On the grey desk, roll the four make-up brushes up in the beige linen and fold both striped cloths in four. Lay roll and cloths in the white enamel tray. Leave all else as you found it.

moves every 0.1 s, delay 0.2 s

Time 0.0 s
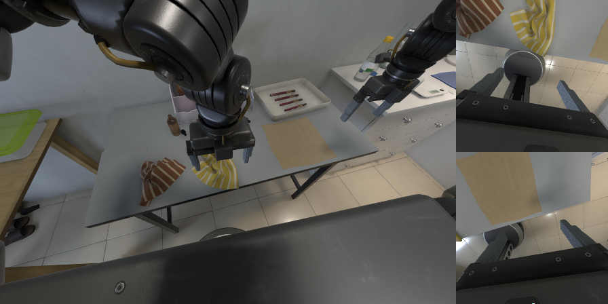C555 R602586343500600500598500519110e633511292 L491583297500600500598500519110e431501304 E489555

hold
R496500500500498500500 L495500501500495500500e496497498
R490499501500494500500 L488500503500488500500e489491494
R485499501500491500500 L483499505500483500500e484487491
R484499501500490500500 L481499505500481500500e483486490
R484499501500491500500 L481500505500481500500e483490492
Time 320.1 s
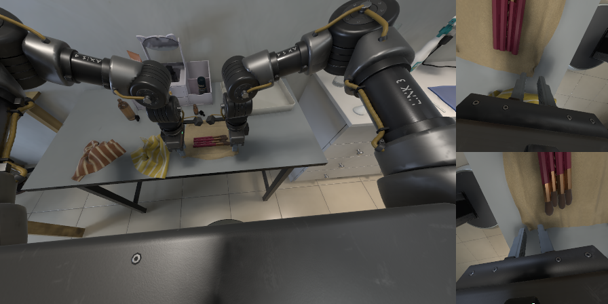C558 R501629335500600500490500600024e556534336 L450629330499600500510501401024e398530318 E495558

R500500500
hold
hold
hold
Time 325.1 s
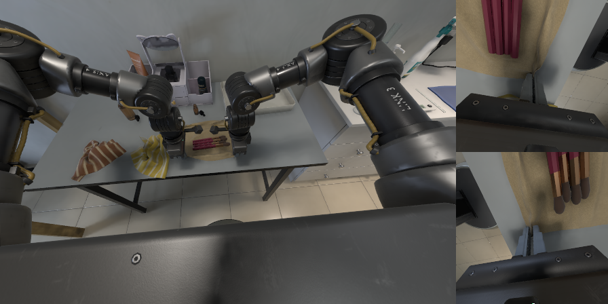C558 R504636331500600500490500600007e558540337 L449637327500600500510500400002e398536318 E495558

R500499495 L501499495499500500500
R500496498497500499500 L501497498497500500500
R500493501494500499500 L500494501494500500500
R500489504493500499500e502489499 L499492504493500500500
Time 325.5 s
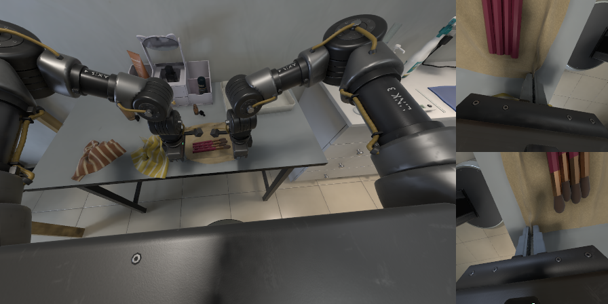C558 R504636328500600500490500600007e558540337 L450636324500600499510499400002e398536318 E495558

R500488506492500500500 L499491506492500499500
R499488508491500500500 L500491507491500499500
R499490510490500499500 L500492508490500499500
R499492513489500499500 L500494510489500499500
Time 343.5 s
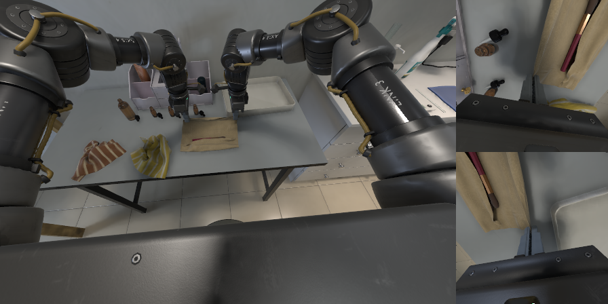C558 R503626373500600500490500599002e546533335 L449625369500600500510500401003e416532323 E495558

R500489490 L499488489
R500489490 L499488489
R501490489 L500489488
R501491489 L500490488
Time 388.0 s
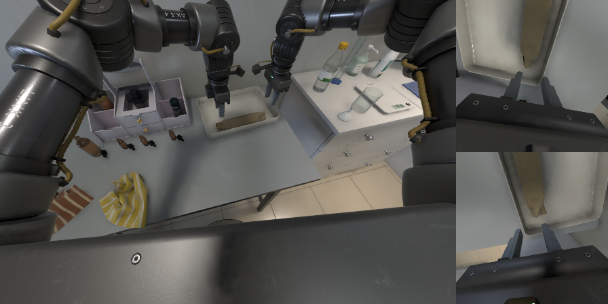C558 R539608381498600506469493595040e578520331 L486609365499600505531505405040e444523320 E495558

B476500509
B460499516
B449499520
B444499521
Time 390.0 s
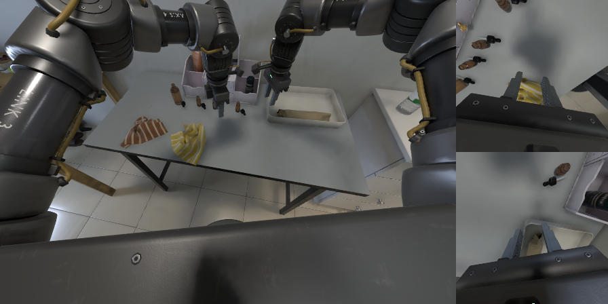C558 R538608381498600506469493595040e580520329 L486609365499600505532505405040e446523322 E495558

L502499499 B500500547
R501500499 B500500533
R502500499 L502500500 B500500519
L502500500
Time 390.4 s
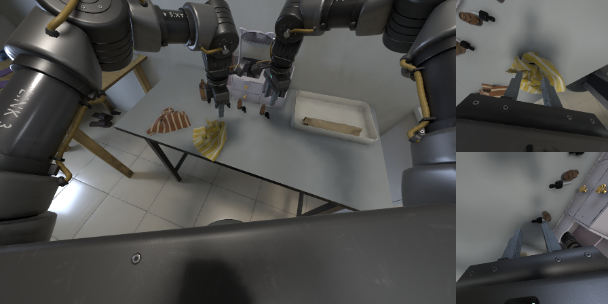C558 R538608381498600506469493595040e579520330 L486609365499600505532505405040e445523321 E495558

R503500500 L503500500500501501500
hold
hold
hold
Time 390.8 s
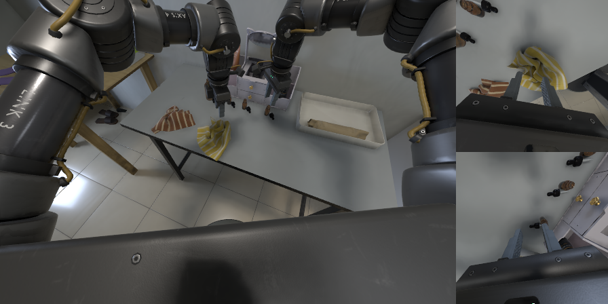C558 R539608381498600506469493595040e577520331 L486609365498600505531506405040e444523320 E495558

hold
hold
hold
R495500490500504500500 L494500501500507500500
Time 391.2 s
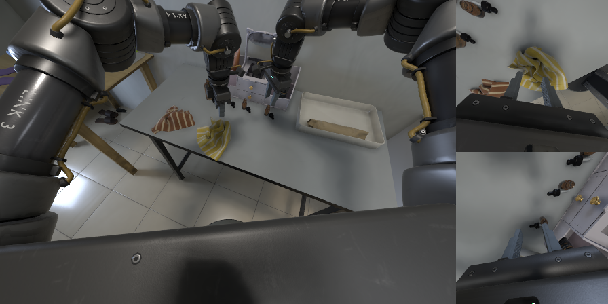C558 R539608381498600507469493595040e578520331 L486609365498600505531506405040e444523320 E495558

R489501480499508500500 L488501502499514500500
R486502475499510500500 L485501503499518500500
R486503475498510500496 L487502503499519500496
R486503476498510500500 L487502503499519500500
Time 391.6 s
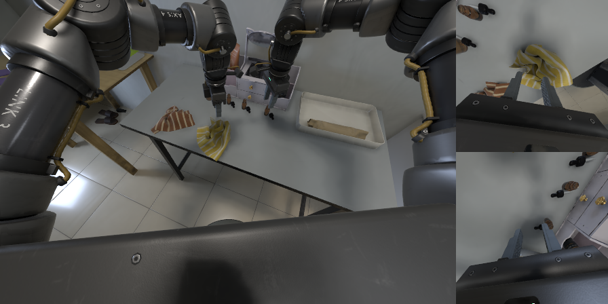C558 R536608376499600506476494597040e579520331 L483609366498600505519505402040e442523320 E495558

R486503476498511500500 L487503502499519500500
R485503477499511500500 L486503502499518500500
R484503477498510500500 L487503502499518500500
R484504477498510500500e494499501 L488502502498518500500
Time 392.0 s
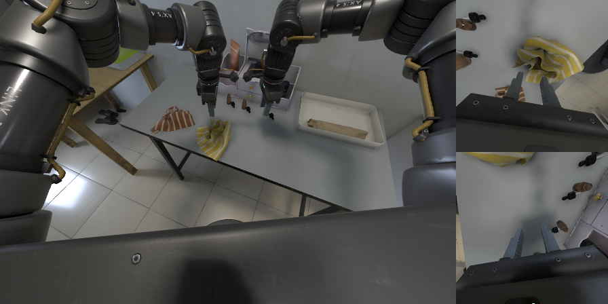C558 R530609367499600504490496599036e579521331 L478610367499600504492504400036e438522321 E495558

R485504478498510500495e492497501 L489503501499518500496
R485504479499510500500e492498501 L489503501499518500500
R483504478498510500500e491501502 L490504500499519500500
R483505478498510500500 L490504500499518500500
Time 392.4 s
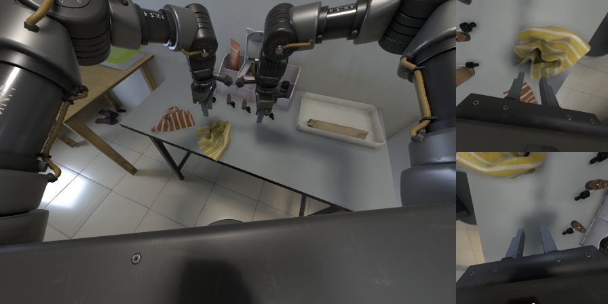C558 R524611358500600502505498600031e577521332 L473611367500600502467502405032e435521321 E495558

R483504480498510501500 L491504500499518500500
R483504480499509501500 L491504500499517501500
R483505481500508500500 L492504499500517500500
R481505481500508500500 L492505499500517500500
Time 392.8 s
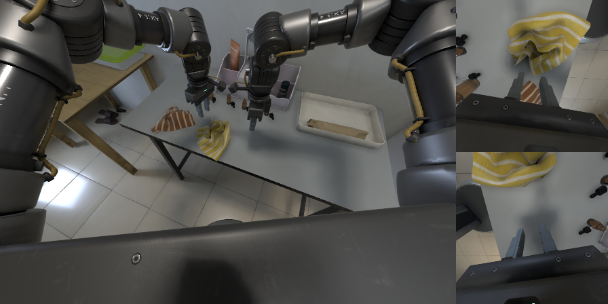C558 R517613349500600500519500598031e573522333 L469613368500600500444500417032e433520320 E495558

R479506482500507500500e480498501 L491505500500517500500e493503501
R478506484500507500500e477493500 L492506500500516500500e492506502
R478506485500507500500e476496500 L492506499500516500500e490507502
R476506485500508500500e477504502 L493507498500516500500
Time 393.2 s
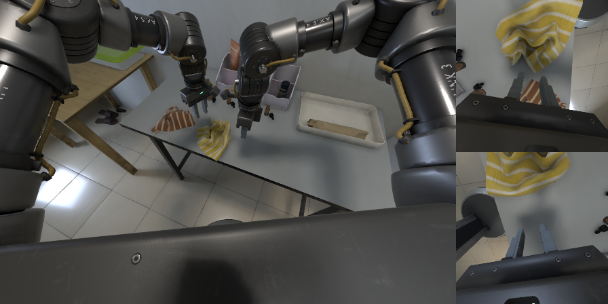C558 R509615342500600500529500596031e567523334 L466615367500600500426500433032e431520321 E495558

R475507485500507500500e476507502 L493507498500516500500
R474507487499507500500e475507501 L493507499500516500500e493503501
R473507487499507501500e474507500 L494507498500517500500e492507502
R473508488500507501500 L494508498500517500500
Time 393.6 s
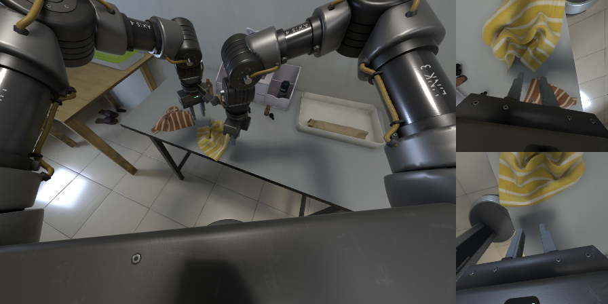C558 R500618336500600500539500592031e557523334 L463618367500600500413500451032e428522321 E495558

R473508488500507500493 L494508498500516500492
R472508489500508500500 L495509497500516500500e494505501
R473507490500507500500 L496508497500515500500e493509502
R482505493 L497505498500510500500
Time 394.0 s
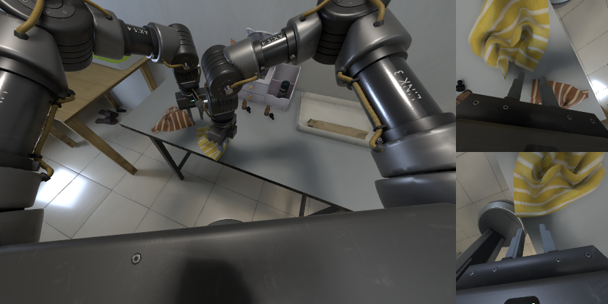C558 R489621331500600500548500587031e546527334 L461621366500600500404500473028e425524322 E495558

R493502497500502500500
hold
L501500500
hold
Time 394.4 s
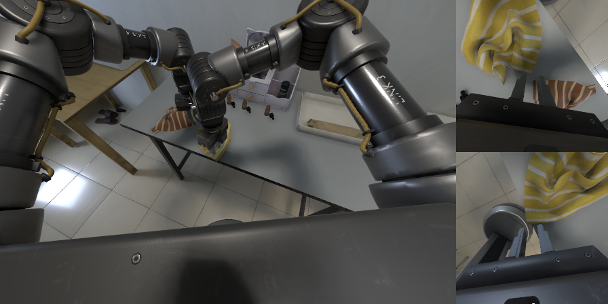C558 R483623328500600500553500585024e539529333 L460623365500600500401500485024e423526322 E495558

hold
hold
hold
R501509500500498500500 L503508502500503500500
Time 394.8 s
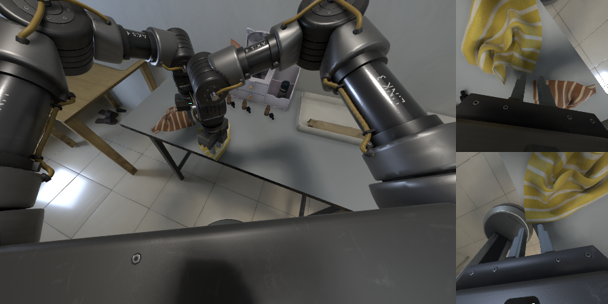C558 R483623328500600500553500585024e539529333 L460623366500600500401500484024e423526322 E495558

R501518500500497500500 L505517503500505500500
R500522499500497500500 L505522504500507500500
R500520499500497500500 L505520504500507500500e505520504
R500516499500497500500 L503517503500507500500
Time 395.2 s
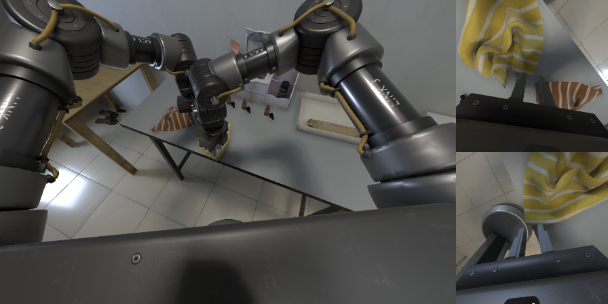C558 R483627328500600500551500586024e538532333 L461627366500600500401500489024e425528323 E495558

R500514499501497500500 L502514501500506500500
R499511500 L501511501
R500510500500499500500 L501510500
R499509501 L500509500
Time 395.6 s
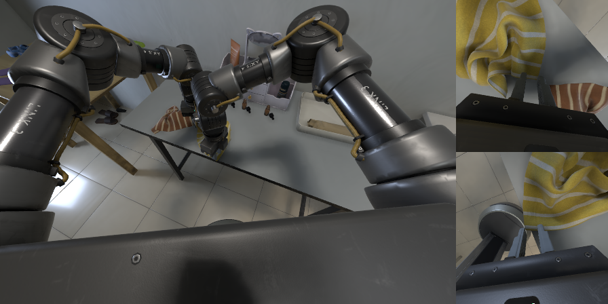C558 R483634328500600500548500588024e537537334 L462634367500600500400500498024e427535324 E495558

R499508500 L500508500
R498507500 L500507500
R499506501 L500506500
R498504501 L500504500
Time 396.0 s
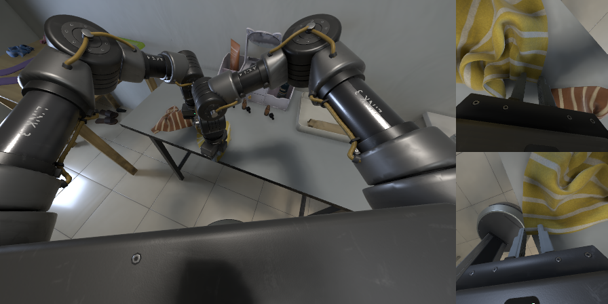C558 R483638328500600500547500588024e536540334 L462638367500600500400500498024e428538324 E495558

R498502501 L500503500
hold
hold
hold
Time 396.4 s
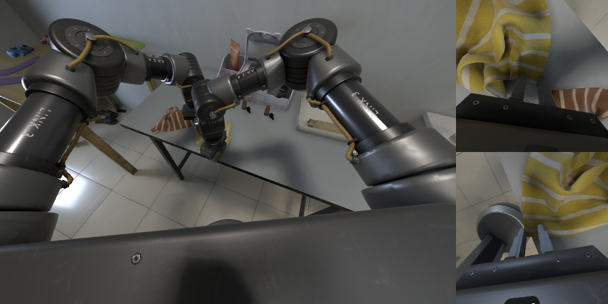C558 R482639329500600500547500588024e535541334 L462639368500600500400500498023e428539325 E495558

R501501502
R501501503
R502501504
R502501505
R502501504
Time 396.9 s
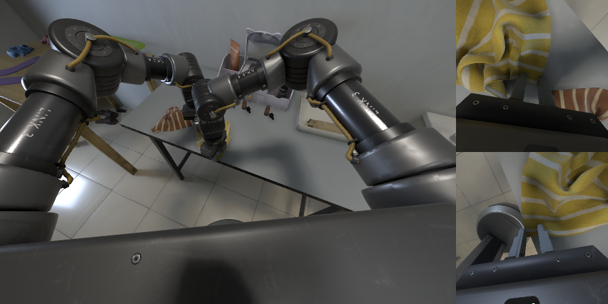C558 R482639329500600500547500588024e535541334 L462639368500600500400500498023e428539325 E495558

hold
hold
R501501501500500500495 L499502500500500500495
hold
R501501501500500500495
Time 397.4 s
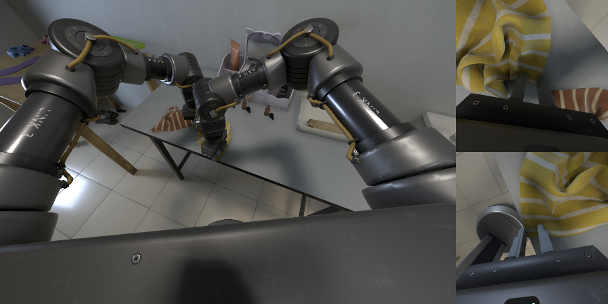C558 R482639330500600500547500588024e536541334 L462639368500600500400500498023e428539325 E495558

L500502499500500501500
hold
hold
hold
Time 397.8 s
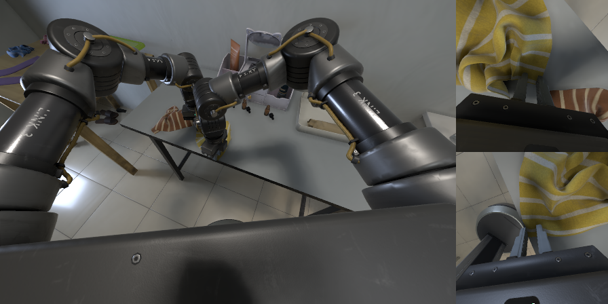C558 R483639330500600500547500588020e536541334 L462639368501600500400501498019e427539325 E495558

R500501501500500500495 L499502500500500501497
hold
hold
hold
hold
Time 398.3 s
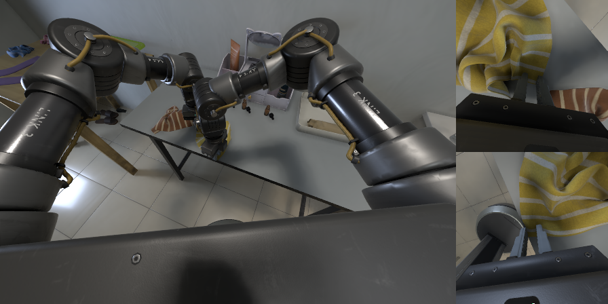C558 R482639331500600500547500588017e536541334 L462639368500600500400500498017e428539325 E495558

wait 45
R501501500500500500497 L499502500500500500496
hold
R500501501500500500497
R500501501500500500497
hold
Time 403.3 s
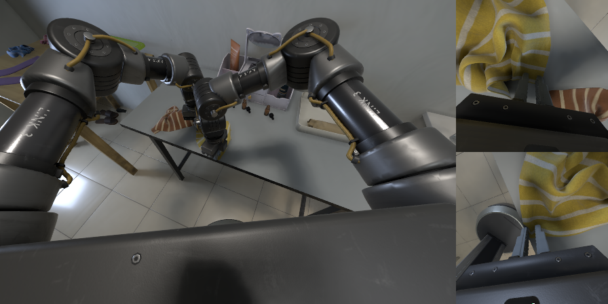C558 R483639330500600500547500588015e536541334 L462639368501600500400501498015e427539325 E495558

hold
R500501501500500500497
hold
R500501500500500500497 L499502499500500501497
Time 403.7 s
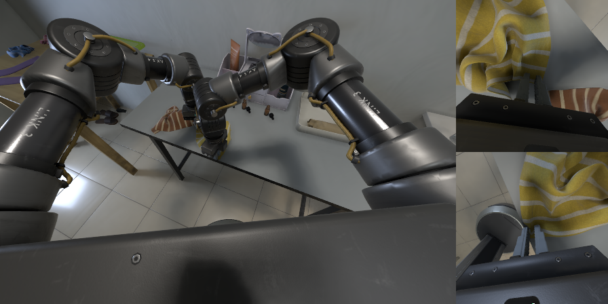C558 R483639331500600500547500588012e536541334 L462639368501600500400501498012e427539325 E495558

hold
R501501500500500500504
hold
hold
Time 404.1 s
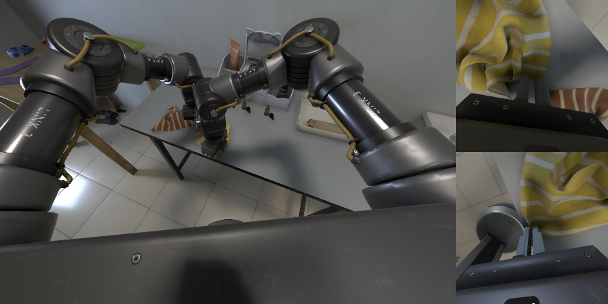C558 R483639331500600500547500588005e536541334 L462639368500600501400500498012e427539325 E495558

R500501501500500500497
hold
hold
L500503500499500500497
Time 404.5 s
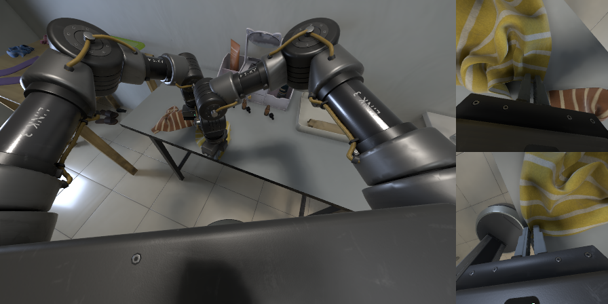C558 R483639331500600500547500588007e537541334 L462639368500600501400500498008e427539325 E495558

hold
L499502500500500500507
R500501501500500500509
hold
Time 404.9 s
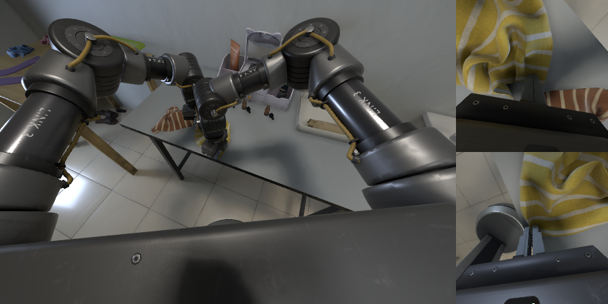C558 R483639331500600500547500588005e537541335 L462639368500600500400500498000e428539325 E495558

hold
R500501500500500500490 L500502500500500501495
Re500498500
hold
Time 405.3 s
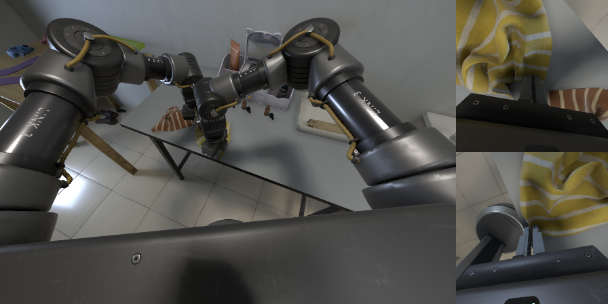C558 R483639331500600500547500588006e537541335 L462639368501600500400501498004e427539325 E495558

hold
hold
hold
hold
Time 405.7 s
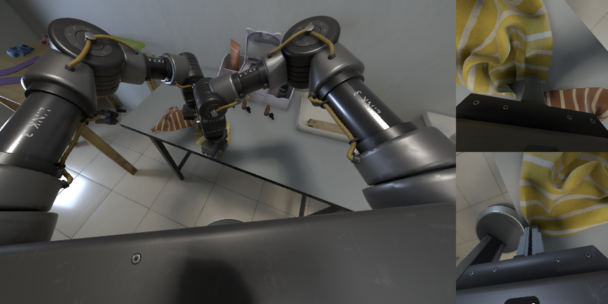C558 R483639331500600501547500588004e536541334 L462639368500600500400500498000e428539325 E495558

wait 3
L499499500500500499510
L499496500500500499509
L499494500500500499500
L499495500500500499511
L497497499500499499500
L495499499500497498512
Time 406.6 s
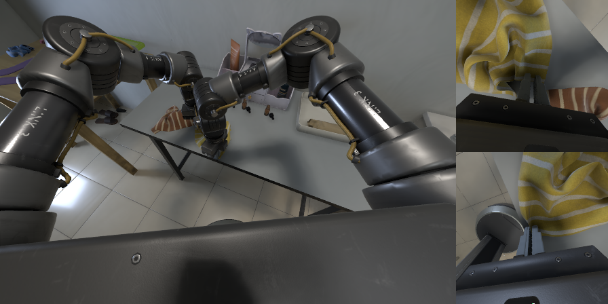C558 R483639331500600500547500588004e536541334 L462637368501600500400501498008e427538324 E495558

L493499499500496498500
L493500498500496498506
L494500498500496498500
L495501498500496498500
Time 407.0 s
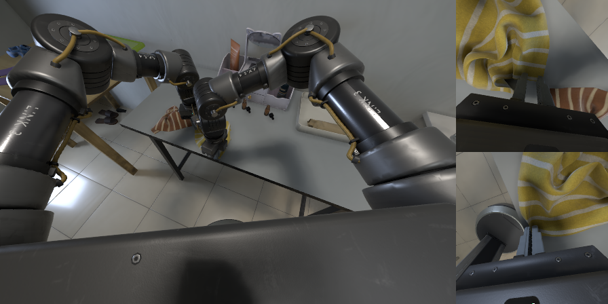C558 R483639331500600500547500588004e536541334 L460636367503600501400503495020e423537324 E495558

L497501499
L499502500
L500503500
L500505500
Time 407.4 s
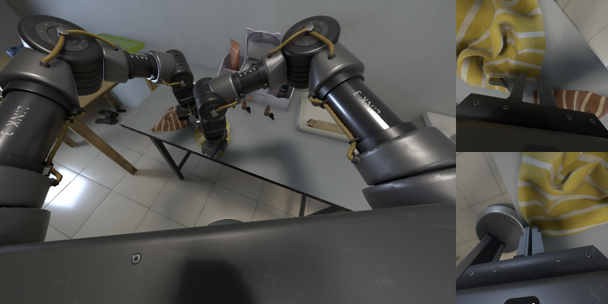C558 R483639331500600500547500588004e536541334 L458637367506600501401506490026e419538324 E495558

L500506500
L500506500
hold
hold
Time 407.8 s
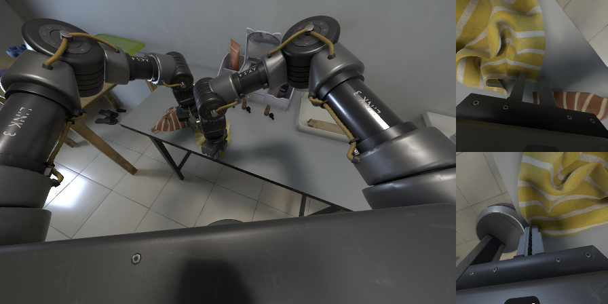C558 R483639331500600500547500588004e536541334 L458638367506600501401506490026e419539324 E495558

L500502500500500500496
hold
hold
hold
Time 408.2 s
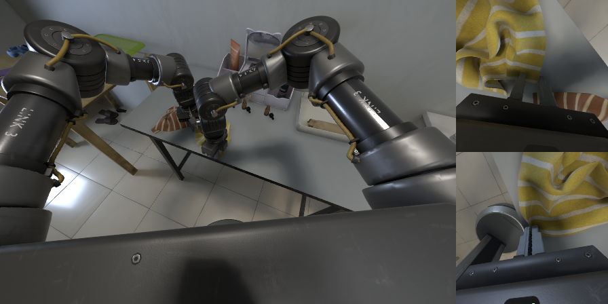C558 R483639331500600501547500588004e536541334 L458639367506600501401506490023e419539324 E495558

L500502500500500499496
hold
hold
hold
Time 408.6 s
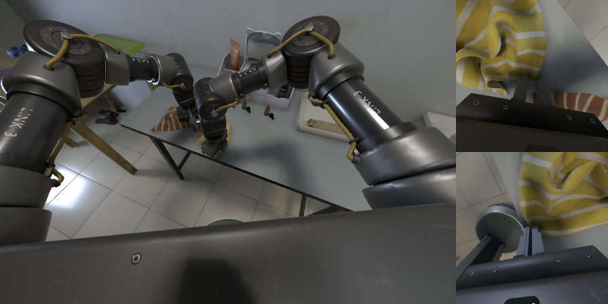C558 R483639331500600501547500588004e536541334 L458639367506600501401506490018e419539324 E495558

L500502500499500500496
hold
hold
hold
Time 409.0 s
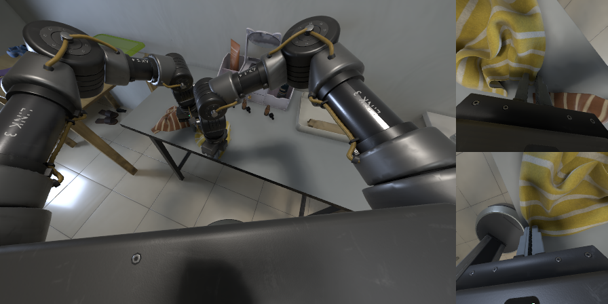C558 R483639331500600501547500588004e536541334 L458639367506600501401506490014e418540324 E495558

L500502500500500500496
hold
hold
hold
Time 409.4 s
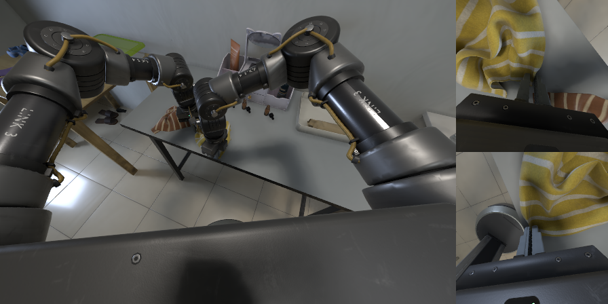C558 R483639331500600501547500588004e536541334 L458639367507600501401507490011e419540324 E495558

L500502500500500501497
L500502500500500501506
hold
L499502500500500500500
L500502500500500500497
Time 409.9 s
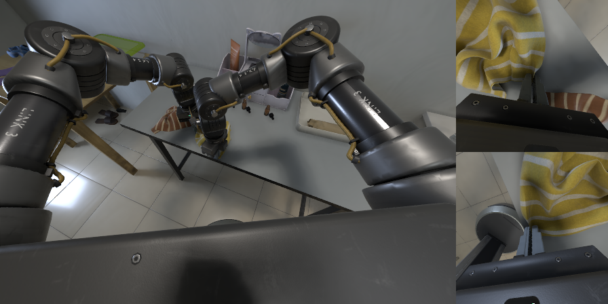C558 R483639331500600501547500588004e536541334 L458639367506600501401506490007e419540324 E495558

hold
hold
L499502500500500500504
L499502500500500500495
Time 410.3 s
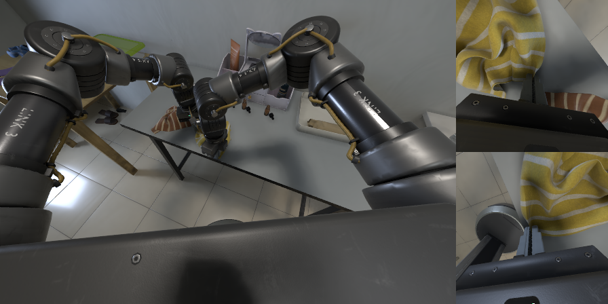C558 R483639331500600501547500588004e536541334 L458639367506600501401506490003e419540324 E495558

hold
hold
hold
hold
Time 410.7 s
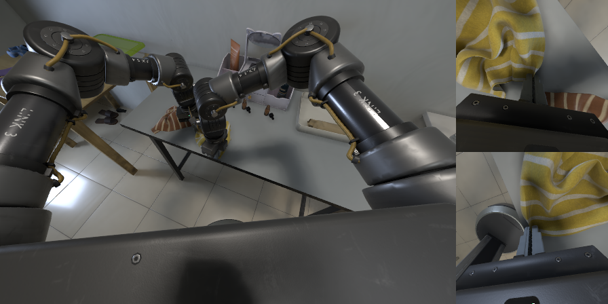C558 R483639331500600501547500588004e536541334 L458639367506600501401507490002e418540324 E495558

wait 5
R501496501499501500500 L500497499500497502500
R502491501499503500500 L500491499500494503500
R502486500500504500500 L501485499499492503500
R503483498500503500500 L501482498499491503500
R504481498500503500500 L501482498499491503500
R505480499500503500500 L501481497500491503500
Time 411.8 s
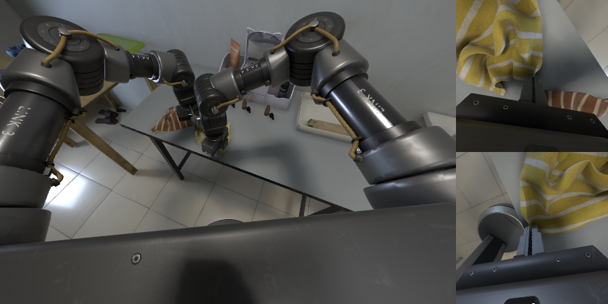C558 R483636331500600500550500587004e538539334 L458636366504600501401504483002e420537324 E495558

R508480498500503500500e509482499 L502479496500488502500
R511478496 L503477494500485501500
R516475493500501500500 L504474491500483500500
R519473491500501500500 L504473488499483500500
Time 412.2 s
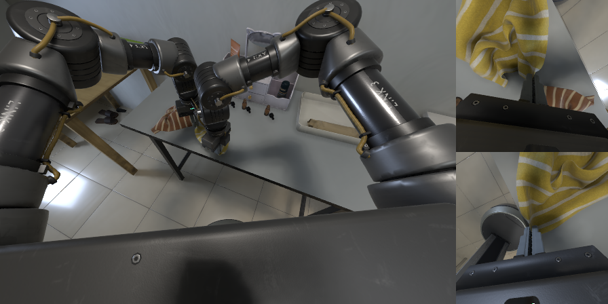C558 R485628330500600500553500585004e541533334 L459628365500600500405500470002e421533323 E495558

R521472491 L505472486499483500500
R522472491499501500500 L506471486500483500500
R521470491500502500500 L505471486500483500500e495478493
R518470491e519474492 L504470487500483500500e498472491
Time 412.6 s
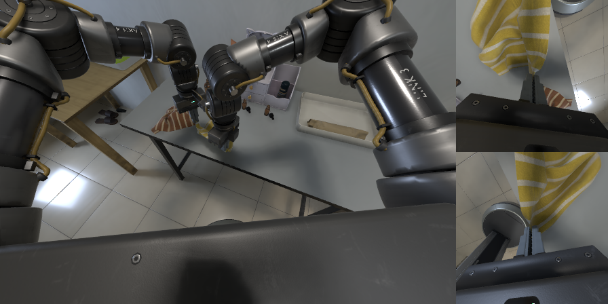C558 R493617327499600500554500584004e549525334 L461617361500600500415500448002e418527322 E495558

R515470493500500499500e515466488 L503470487499486500500e499473491
R513470494499498499500e513465486 L503469488500489500500e499473490
R512470495499497499500e515470487 L502470488500491500500e499472489
R512469495499497500500 L502469489500491500500e499474488
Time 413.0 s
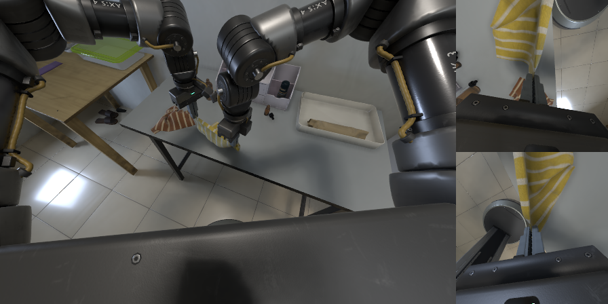C558 R500605324499600501556500583004e557513331 L462605356500600500429500430002e416517318 E495558

R512468496500497500500 L502468489499491500500e498478489
R511468495500497500500 L502468489499491500500e499476487
R510468496500497499500 L500468489500491500500e501472485
R509467496499497499500 L499467489500491500500e500473484
